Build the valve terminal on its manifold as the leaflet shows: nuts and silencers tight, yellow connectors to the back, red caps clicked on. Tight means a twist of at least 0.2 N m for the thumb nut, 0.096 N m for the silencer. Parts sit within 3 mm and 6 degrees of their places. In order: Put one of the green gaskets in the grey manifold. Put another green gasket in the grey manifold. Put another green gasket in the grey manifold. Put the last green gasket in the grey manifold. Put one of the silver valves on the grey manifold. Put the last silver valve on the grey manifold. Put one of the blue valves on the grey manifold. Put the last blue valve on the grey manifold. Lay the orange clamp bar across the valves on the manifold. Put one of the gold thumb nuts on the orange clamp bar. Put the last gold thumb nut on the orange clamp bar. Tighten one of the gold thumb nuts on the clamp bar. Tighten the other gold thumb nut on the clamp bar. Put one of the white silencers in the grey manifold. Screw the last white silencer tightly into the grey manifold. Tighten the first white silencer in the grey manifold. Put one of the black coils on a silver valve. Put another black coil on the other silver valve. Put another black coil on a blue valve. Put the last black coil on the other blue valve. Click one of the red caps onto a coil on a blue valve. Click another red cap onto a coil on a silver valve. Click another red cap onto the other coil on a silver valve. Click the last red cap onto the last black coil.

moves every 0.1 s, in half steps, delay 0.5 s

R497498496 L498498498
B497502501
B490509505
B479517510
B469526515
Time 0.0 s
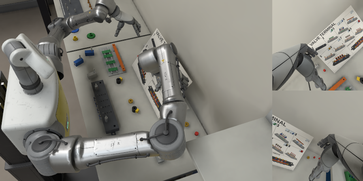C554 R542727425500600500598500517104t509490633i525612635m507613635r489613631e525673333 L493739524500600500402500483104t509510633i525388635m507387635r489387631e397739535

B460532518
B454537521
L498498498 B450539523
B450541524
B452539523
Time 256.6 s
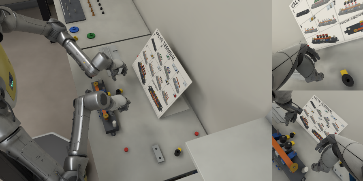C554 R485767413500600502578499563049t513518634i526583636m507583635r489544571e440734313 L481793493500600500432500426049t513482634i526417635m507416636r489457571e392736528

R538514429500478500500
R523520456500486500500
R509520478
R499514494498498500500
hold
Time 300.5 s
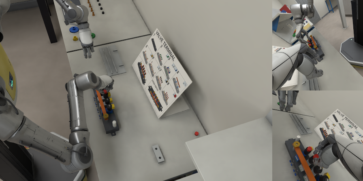C554 R463776454499600502566499575011t516536634i526562636m506564635r489546560e444746348 L434770518500600500468500595029t515472634i526427636m506427636r489457571e363667567

R500504498t498513496
R500504498498500500500t498513496
R498504498t498513496
R498504498t498513496
R498504498t498513496
R500504498t498513496
R500504498t498513496
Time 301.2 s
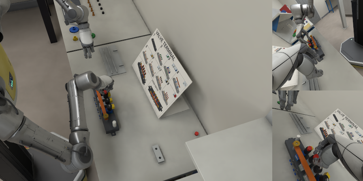C554 R464777454500600501566500575011t516536634i526562636m506564635r489546560e444746348 L434770518500600500468500595029t515472634i526427636m506427636r489457571e363667567

Rt498513496
Rt498513496
Rt498513496
Rt498513496
R497500496t499507498i499496499m500497499
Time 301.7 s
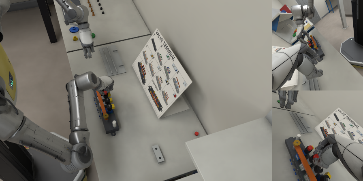C554 R464778455499600500566500575011t516536634i526562636m506564635r489546560e443747348 L434770518500600500468500595029t515472634i526427636m506427636r489457571e363667567

Rt500501500i500499500m500499500
Rt500499500i500501500m500501500
hold
Ri500501500m500501500
Rt500499500i500501500m500501500
R500498498t499496500i500505500m500505500
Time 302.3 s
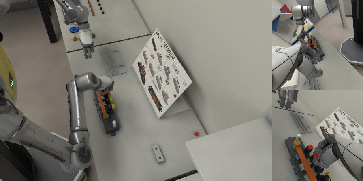C554 R463779454499600500566500575012t516535634i526563636m506564635r489546560e443747348 L434770518500600500468500595029t515472634i526427636m506427636r489457571e363667567

R500494498t499492500i499509500m500508500r500498505
R500488498t499495500m500506500r500497507
R500478498500500498500t500499500r500497507
R505476505r500499506
R517482520
R524494523
R516506514
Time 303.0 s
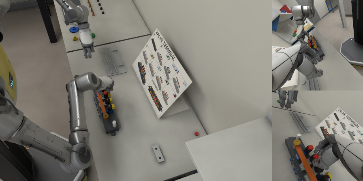C554 R464778454499600500566500575027t515528634i526571636m506572635r489545563e443746348 L434770518500600500468500595029t515472634i526427636m506427636r489457571e363667567

R505516503r500500501
R500518498
R499522496
R500524498
R500526498
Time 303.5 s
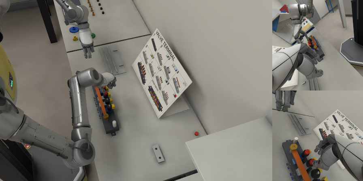C554 R467775458500600500566500575029t515528634i526573636m506573635r489543570e446745352 L434770518500600500468500595029t515472634i526427636m506427636r489457571e363667567

R501526496
R501522494
R499510494
R495500491t500501501
R485492480
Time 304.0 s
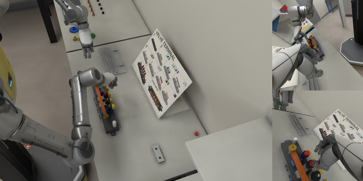C554 R467776459500600500566500575029t515528634i526573636m506573635r489543571e446745354 L433769517501600500468500595029t515472634i526427636m506427636r489457571e363667567

R476492473e494502477 L497496496
R476502475
R483514482
R493518493
R498516498
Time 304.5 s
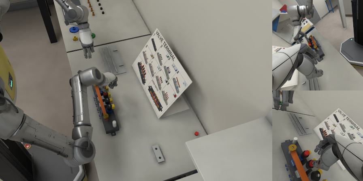C554 R467776458499600499566501575028t515529634i526573636m506573635r489543571e446745353 L434770518500600500468500595029t515472634i526427636m506427636r489457571e363668567

hold
hold
hold
hold
Rt501504500i500495500m500497500
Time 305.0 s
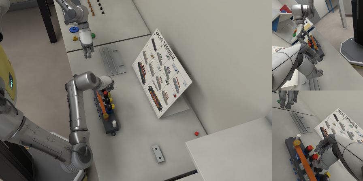C554 R463778454500600500566500575028t515529635i526573636m506573635r489543571e443747348 L434769518501600500468500595029t515472634i526427636m506427636r489457571e363667567

Rt501506500i500493500m500495500
Rt501506500i500493500m500495500
Rt501506500i500493500m500495500
Rt501505500i500493500m500495500
Rt500500499i500497499m500495500
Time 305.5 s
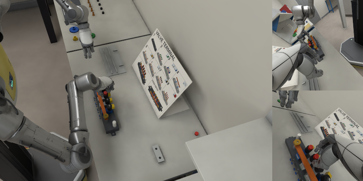C554 R463779454500600500566500575028t515529635i526573636m506573635r489543571e443747348 L434770518500600500468500595029t515472634i526427636m506427636r489457571e363667567

Rt501505498i499496498m500499499
Rt501510497i499495498m500498498r500501498
Rt502515496i499493498m500496498r500500497
Rt501514496m500495498r500500497
R499496496t501513496r500500497
